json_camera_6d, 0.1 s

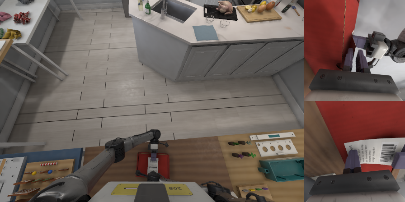R 7 517 728, 0 36 93, 5 -93 36, 0. L 13 427 753, -5 97 -25, -1 -25 -97, 13. Base. Head 0 69. Camera 955, 0 -36 -93
{"right": {"position": [0.007, 0.517, 0.728], "rotation": [-0.999, -0.044, 0.015, 0.047, -0.932, 0.359], "gripper": 0.000}, "left": {"position": [0.013, 0.427, 0.753], "rotation": [0.999, 0.045, -0.017, -0.005, -0.249, -0.969], "gripper": 0.013}, "base": [0.000, 0.000, 0.000], "head": [0.002, 1.199]}

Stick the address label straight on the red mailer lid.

{"right": {"position": [0.007, 0.518, 0.730], "rotation": [-0.999, -0.046, 0.014, 0.048, -0.932, 0.359], "gripper": 0.000}, "left": {"position": [0.013, 0.419, 0.754], "rotation": [0.999, 0.046, -0.017, -0.005, -0.251, -0.968], "gripper": 0.015}, "base": [0.000, 0.000, 0.000], "head": [0.003, 1.198]}
